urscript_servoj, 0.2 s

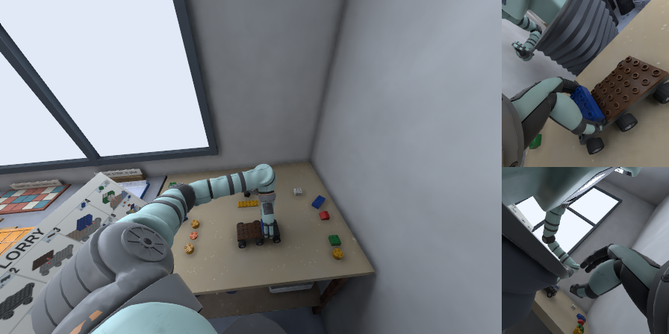R joints -33 33 -11 136 136 -58 -81, 198 -102 156, 29 82 -50, 17 47 87, 35, tips 13 16 104, 18 63 106, 4 64 105. L joints 36 52 -37 88 134 -116 -62, 389 260 42, -1 1 -100, 67 75 0, 50, tips 12 -8 104, 21 -72 105, 6 -70 104. Torso joints 283. Base. Head 40 35. Camera 103 57 623, 58 53 -63, 64 -77 -5
servoj([-0.5727, 0.5728, -0.1953, 2.3679, 2.3778, -1.0141, -1.4092]) # right
rq_move(144) # right
set_thumb([0.013, 0.016, 0.104]) # right
set_index([0.018, 0.063, 0.106]) # right
set_middle([0.004, 0.064, 0.105]) # right
servoj([0.6325, 0.9037, -0.6544, 1.5372, 2.3468, -2.0234, -1.0795]) # left
rq_move(95) # left
set_thumb([0.012, -0.008, 0.104]) # left
set_index([0.021, -0.072, 0.105]) # left
set_middle([0.006, -0.070, 0.104]) # left
set_torso([0.283])
set_base([0.000, 0.000, 0.0000])
set_head([0.6977, 0.6115])

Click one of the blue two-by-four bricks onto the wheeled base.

rq_move(145) # right
set_thumb([0.013, 0.015, 0.104]) # right
servoj([0.6327, 0.9029, -0.6485, 1.5273, 2.3430, -2.0118, -1.0728]) # left
rq_move(142) # left
set_thumb([0.016, -0.041, 0.097]) # left
set_index([0.019, -0.053, 0.103]) # left
set_middle([0.005, -0.056, 0.101]) # left
set_base([0.000, 0.000, -0.0002])
